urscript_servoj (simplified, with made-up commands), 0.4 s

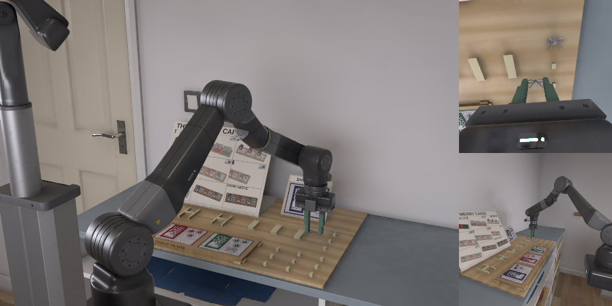R joints 19 57 60 0 62 -20, 637 -274 55, 0 0 -100, 0 -100 0, 31. Torso joints 486. Base. Camera -761 -711 756, 85 44 -30, 46 -89 -2
servoj([0.3401, 1.0008, 1.0475, 0.0004, 1.0862, -0.3426])
rq_move(182)
set_torso([0.486])
set_base([0.000, 0.000, 0.0000])

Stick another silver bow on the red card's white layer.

servoj([0.2109, 0.8481, 1.3288, 0.0009, 0.9606, -0.2142])
rq_move(187)
set_base([0.000, 0.000, -0.0002])
